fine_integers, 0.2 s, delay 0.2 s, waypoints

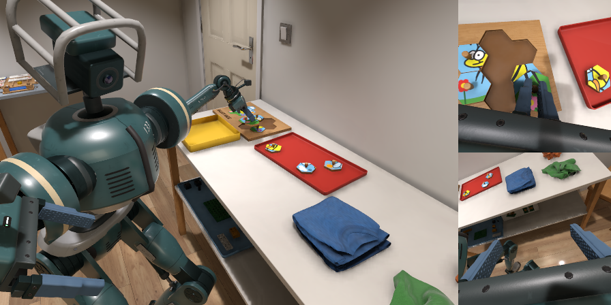R 302 -291 1080, 45 63 -63, 77 -63 -9, 110. L 137 716 840, 53 30 -79, 51 -86 1, 11. Base. Camera 618 -479 1409, -39 77 -50, 90 44 -3
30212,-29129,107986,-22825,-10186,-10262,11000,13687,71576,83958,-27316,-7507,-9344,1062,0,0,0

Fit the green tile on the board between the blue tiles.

30209,-29117,107969,-22828,-10184,-10253,11000,9411,74708,82406,-29385,-1472,-9995,0,-18,11,1
